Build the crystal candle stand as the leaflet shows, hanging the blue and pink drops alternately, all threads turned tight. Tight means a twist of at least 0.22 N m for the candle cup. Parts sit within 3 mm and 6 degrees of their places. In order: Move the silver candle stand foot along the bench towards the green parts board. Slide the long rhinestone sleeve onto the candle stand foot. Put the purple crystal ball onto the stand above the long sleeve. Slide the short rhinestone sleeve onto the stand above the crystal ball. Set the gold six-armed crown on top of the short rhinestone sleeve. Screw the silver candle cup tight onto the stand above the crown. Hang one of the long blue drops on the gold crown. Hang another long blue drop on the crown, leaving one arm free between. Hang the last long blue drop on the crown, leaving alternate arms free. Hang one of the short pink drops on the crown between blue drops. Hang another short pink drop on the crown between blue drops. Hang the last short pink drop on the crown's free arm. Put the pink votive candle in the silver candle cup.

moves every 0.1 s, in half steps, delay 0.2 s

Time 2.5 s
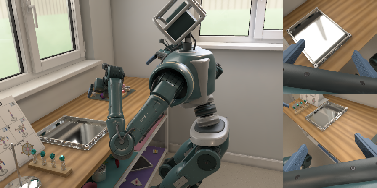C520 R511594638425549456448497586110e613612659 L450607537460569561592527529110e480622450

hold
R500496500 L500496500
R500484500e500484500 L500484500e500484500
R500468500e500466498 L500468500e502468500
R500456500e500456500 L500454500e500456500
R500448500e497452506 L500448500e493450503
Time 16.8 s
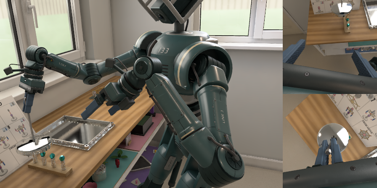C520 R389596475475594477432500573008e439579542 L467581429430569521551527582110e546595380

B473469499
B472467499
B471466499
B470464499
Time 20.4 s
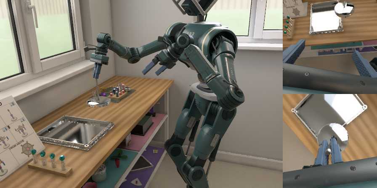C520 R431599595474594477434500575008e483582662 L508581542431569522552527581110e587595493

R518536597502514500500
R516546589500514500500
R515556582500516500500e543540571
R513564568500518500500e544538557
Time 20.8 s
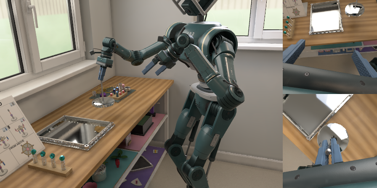C520 R435609618472594480442500582008e487591681 L508581542431569522552527581110e587595494

R510562553500518500500
R507546530500512498500
R506526511500506498500
R504512503
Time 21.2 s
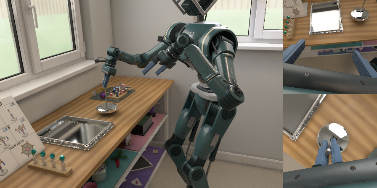C520 R437625631469594484453500588008e497599695 L508581542431569522552527581110e587595494

R504506501
R504504501
R504502499
R502496498
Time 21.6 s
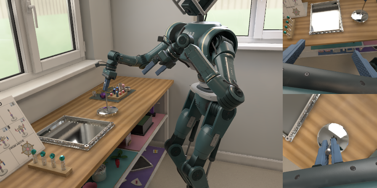C520 R437630632469594484455500589008e499601696 L508581542431569522552527581110e587595494

R502496500
hold
hold
R500504500498500500530
hold
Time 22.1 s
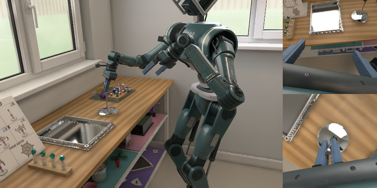C520 R437631632469594485455499589008e499601696 L508581542431569522552527581110e587595494

hold
hold
hold
hold
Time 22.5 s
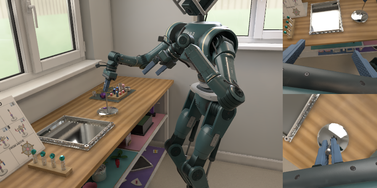C520 R437631632469594485455499589012e499601696 L508581542431569522552528581110e587595494

hold
hold
hold
hold
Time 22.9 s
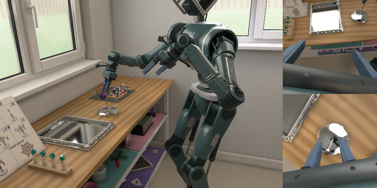C520 R437631632469594484455500589038e499601696 L508581542431569522552527581110e587595494

R506476503
R511450506
R515430509500500502500
R512422512497498506500
R506410522493494513500
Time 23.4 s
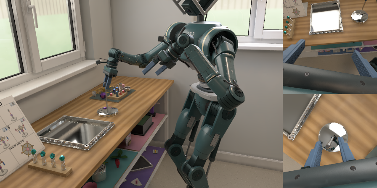C520 R439624633469594484455500589038e499599697 L508581542431569522552528581110e587595494

R498404532490492519500
R487410548490492520500
R476420563490494519500
R467440577491498517500e528478556
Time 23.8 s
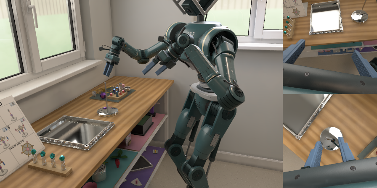C520 R439604638460589477451500587038e498594703 L508581542430569522552527581110e587595494

R463456589491500517500e539482560
R465474597491502515500e551482565
R469488600491504515500
R476504603493506513500
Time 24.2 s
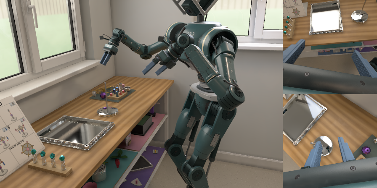C520 R433593653450582471449500586038e504588716 L508581542431569522552527581110e587595494

R484516605494508511500e571486556
R494528605494512509500e572508540
R502538604496514509500e573530524
R513546600497516507500e573546510
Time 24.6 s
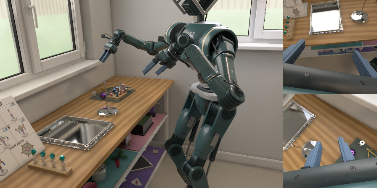C520 R428593678440574468453500588038e517584730 L508581542431569522552527581110e587595494

R522552598499520506500e574556498
R531558592499522504500
R541562585499524504500
R548566580500526502500
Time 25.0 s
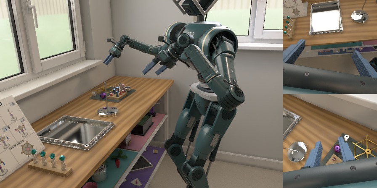C520 R430601697434570473462500593038e533593732 L508581542431569522552527581110e587595494

R551566573502528500500
R557568566502530498500
R560570558500532498500
R563574555500534498500
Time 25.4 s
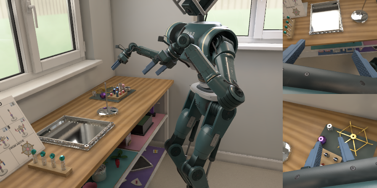C520 R441617716428568487482500598038e550604728 L508581542431569522552527581110e587595494

R558572546501534496500
R543562533499528496500
R523546519499520496500
R511526508
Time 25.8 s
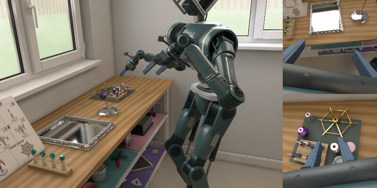C520 R452631726428569503504500600038e566612720 L508581542431569522552527581110e587595494

hold
R500500500
hold
hold
hold
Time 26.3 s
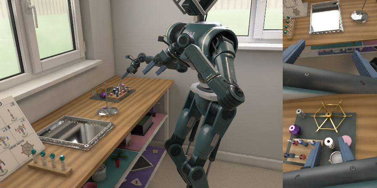C520 R456637728430571509513501599038e569614717 L508581542431569522552528581110e587595494

R491520494
R483542491
R481552492
R480548496
R482546499
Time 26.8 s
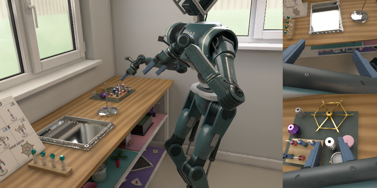C520 R454642727430571509513500599038e567616715 L508581542431569522552528581110e587595494

R484540501
R488530500
R494518501
R498508500
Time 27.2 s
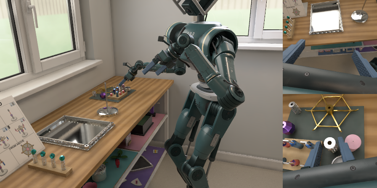C520 R450652727430571509513500599038e564618713 L508581542431569522552528581110e587595494

hold
hold
R500500500500500500462
hold
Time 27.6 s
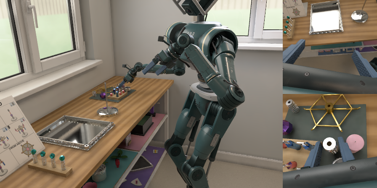C520 R449654727430571509513500599038e563619712 L508581542431569522552528581110e587595494

hold
hold
hold
hold
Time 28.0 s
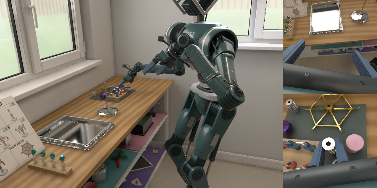C520 R449654727430571509513500599023e563619712 L508581542431569522552528581110e587595494

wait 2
R500476500
R500452500
R499430496500496500500
R496420489500490500500
R489412473500486500500
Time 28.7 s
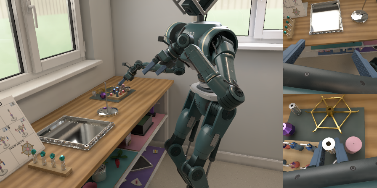C520 R449649727430571509513500599022e563618714 L508581542431569522552528581110e587595494

R482410458500484500500
R479418441500482500500
R475426426500480500500
R475436418500480500500
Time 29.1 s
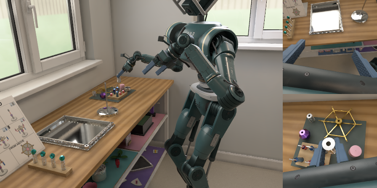C520 R447630721429571502504500600022e559613720 L508581542430569522552528581110e587595494

R475442410500480502500
R476452404498480502500
R478458402498480500500
R478462400500480500500
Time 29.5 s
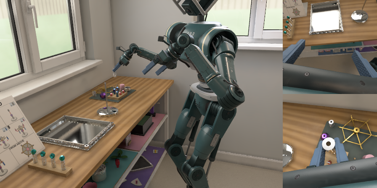C520 R442616704430571492489500599022e548609724 L508581542431569522552528581110e587595494

R481466399500480500500
R483470397498478502500
R483472395498478502500
R484476393498478500500e430498464
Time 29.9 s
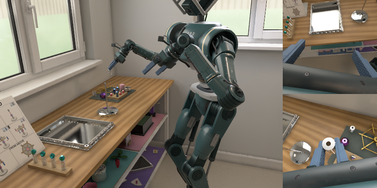C520 R437607682432571483475499597022e534604724 L508581542431569522552528581110e587595494

R486478391500476500500e431504454
R489482390500476502500e437506447
R490486394498478502500e442506442
R490492392498478500500e447508437
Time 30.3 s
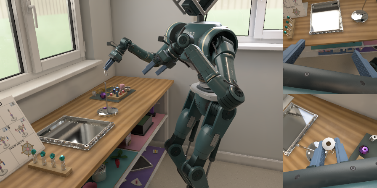C520 R434602659435571472459500591022e519603717 L508581542431569522552528581110e587595494

R491498398500478500500e453506436
R493506419500482500500
R496510444498488500500
R497508471498492502500
